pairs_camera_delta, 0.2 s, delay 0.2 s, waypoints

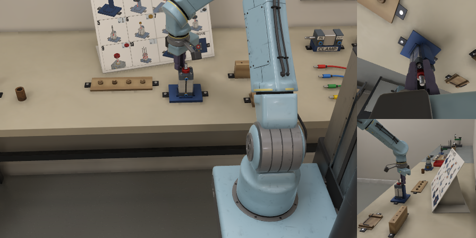R 0 -173 1406, -1 75 66, 66 -49 57, 13. Camera 901, 1 -75 -66

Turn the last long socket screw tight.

position x=+2 y=+2 z=-2 rotation rx=+0.2 ry=-21.1 rz=-18.4
